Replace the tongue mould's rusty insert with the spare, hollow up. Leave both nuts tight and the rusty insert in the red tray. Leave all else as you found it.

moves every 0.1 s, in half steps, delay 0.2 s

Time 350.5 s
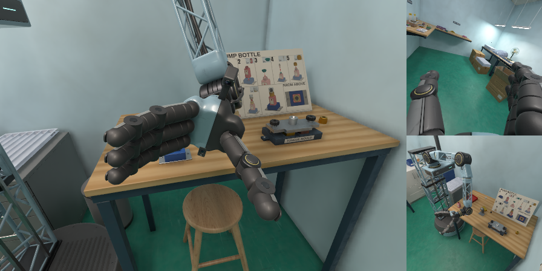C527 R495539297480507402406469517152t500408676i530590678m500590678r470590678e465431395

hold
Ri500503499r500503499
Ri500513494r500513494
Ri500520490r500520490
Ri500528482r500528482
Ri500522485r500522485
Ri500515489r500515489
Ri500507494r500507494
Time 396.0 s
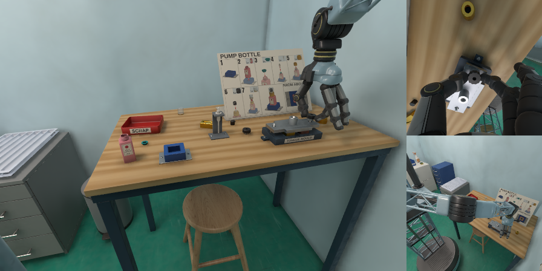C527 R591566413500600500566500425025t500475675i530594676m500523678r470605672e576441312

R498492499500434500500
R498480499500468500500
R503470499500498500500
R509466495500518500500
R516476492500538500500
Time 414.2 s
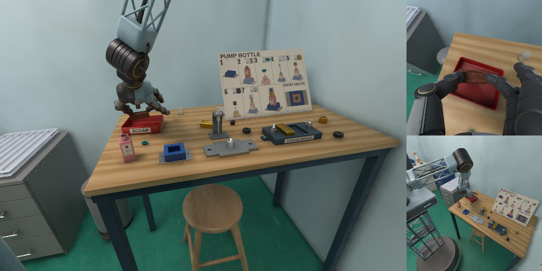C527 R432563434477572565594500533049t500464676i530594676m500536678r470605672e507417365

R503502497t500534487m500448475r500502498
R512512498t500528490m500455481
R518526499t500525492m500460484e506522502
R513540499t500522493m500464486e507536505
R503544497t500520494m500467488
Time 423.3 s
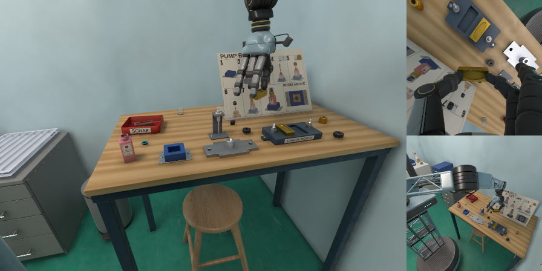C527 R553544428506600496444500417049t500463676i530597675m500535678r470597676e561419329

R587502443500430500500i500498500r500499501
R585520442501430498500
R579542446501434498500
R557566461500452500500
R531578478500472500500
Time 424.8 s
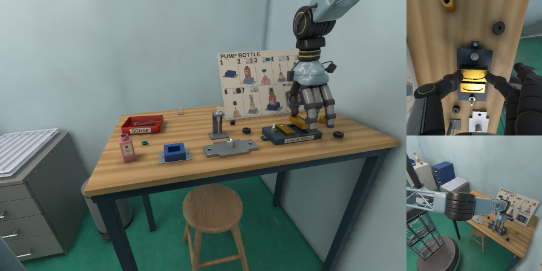C527 R581566410508600502520500402049t500463676i530594676m500535678r470595677e576435311

R498522499t500526491m500459483
R499518497t500525492m500460484
R499520497t500524492m500461485
R498528499t500524493m500462486
R498530499500500500500t500523493
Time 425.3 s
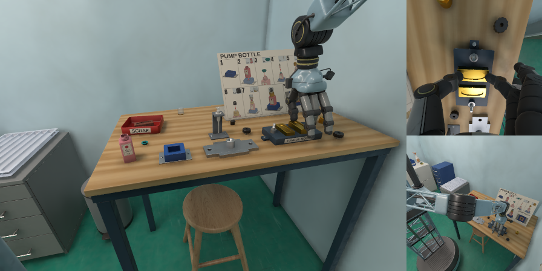C527 R581571410508600501519500402049t500463676i530594676m500536678r470595677e576438312

R499528497m500462486
Rm500463486
hold
hold
R499514497t500520494i500503499m500467489r500503498
R498502499t500510497i500515493m500481495r500514492
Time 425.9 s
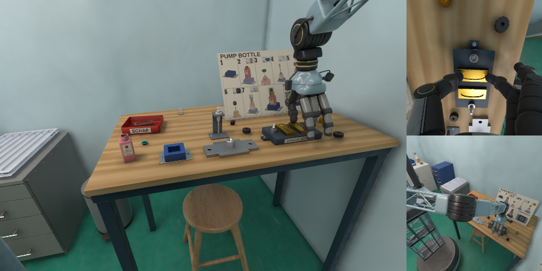C527 R581572410508600502519500402049t500463675i530594676m500536678r470595677e576439313

R498498499t500499500i500519490m500498500r500523486
Rt500495500i500522486m500504500r500517489
Rt500495501i500516489r500516489
Rt500495501i500513490m500505501r500511491
Ri500507494m500502500
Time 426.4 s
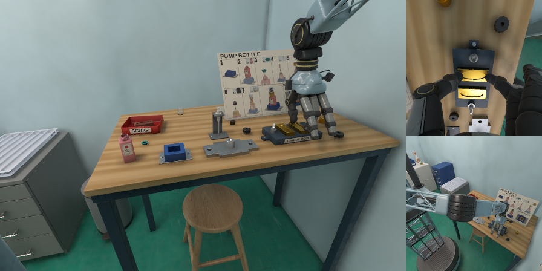C527 R581571410508600501519500402052t500461675i530615665m500536678r470614665e576438312

hold
R501498498
R499482497t500499500i500503497r500503497
R493464495501500498500t500502500i500502498m500499500r500505495
R474456480504496491500t500505500m500495500
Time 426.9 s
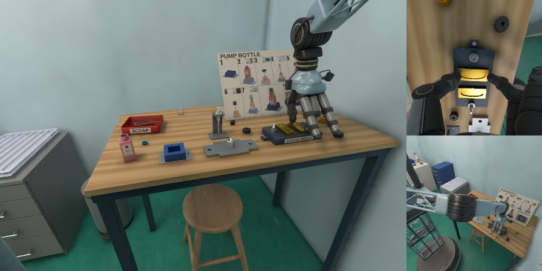C527 R581571410508600502519500402058t500458676i530622659m500539678r470620661e576438312

R453462463504492484500
R434476446506488476500t500506500i500503497m500495500
R422492439507486473500t500506499m500495500
R413500439510484472500t500501499m500499500e474442520
R408502444508484471500t500507498i500502498m500490498r500504497e472466531
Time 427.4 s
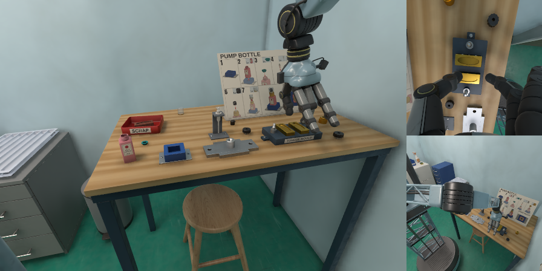C527 R570562401522597507526501404048t500463676i530621660m500534678r470619662e573417311

R402502450509484469500t500502500i500504496m500499500r500506495e465486548
R387502464510482465500t500505499i500503497m500492498r500504496e457506567
R379502478511482463500t500498501i500505496m500502501r500503497e444530587
R380504491510484465500t500499501m500502501
R386506498509484467500t500499501r500505496
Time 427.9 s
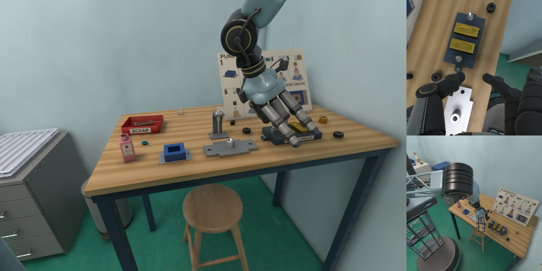C527 R543562388547585523543500410036t500468675i530620661m500528677r470623659e563415325

R402514500508486471500i500504496
R423526502506490476500i500503497r500503497
R454536500504496486500
R480536500502498494500
R498522499
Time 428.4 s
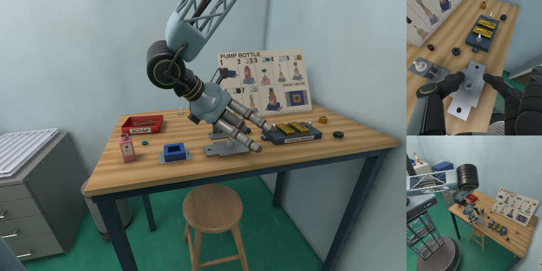C527 R517566387563569536553495416040t500467676i530622659m500530678r470625656e544430347

R501508498
hold
hold
R499514502
R499528502498500499500t500502500i500503498m500498500
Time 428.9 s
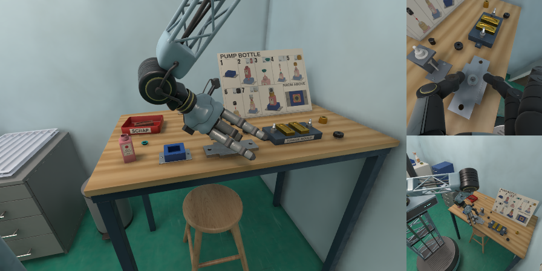C527 R516570387564568537554495416040t500467676i530622659m500530678r470625656e543433349

R499530502t500505500m500495500
R500524500t500509500m500492500
R501514498t500511500m500490500
Rt500504499i500499501m500494498r500498502
Rt500509497i500494505m500485495r500493506
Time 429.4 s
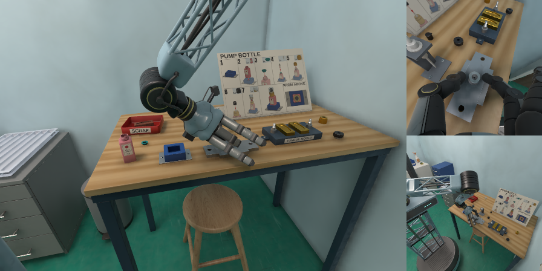C527 R516576388564568536554494416029t500473676i530624657m500525678r470625656e542438350

Rt500514494i500493506m500477490
Rt500516494i500492506m500475490r500492506
Rt500517494i500492506m500475490r500492506
Rt500516494i500492506r500492506
Ri500492505r500492505
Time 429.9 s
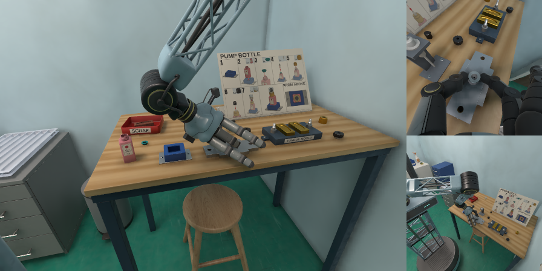C527 R516577388564568536554494416022t500476675i530617663m500521677r470617663e542439350

R500496500i500492505r500492505
R503482499i500492505r500492505
R510466498i500492505r500492505
R533458488i500492505r500492505
R559458477i500493504r500493504
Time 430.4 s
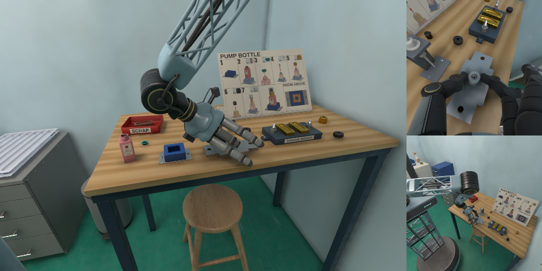C527 R516575388564568536554494416022t500476675i530605671m500521677r470605671e543435349

R587464467500502500500
R607470462
R617472475
R619472496
R609472530
